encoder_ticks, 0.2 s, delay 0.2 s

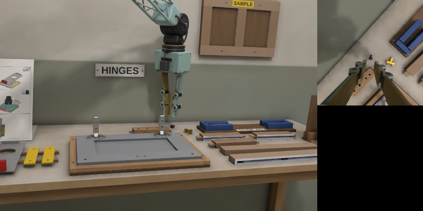R joints 47 74 40 1 63 8, 783 -805 78, 5 -3 -100, -82 -57 -2, 28. Torso joints 242. Camera -433 -416 377, 94 -26 -21, -26 -97 5
2584,2889,2505,2058,2764,2135,28,242

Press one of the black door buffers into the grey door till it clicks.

2580,2904,2489,2043,2767,2146,28,243
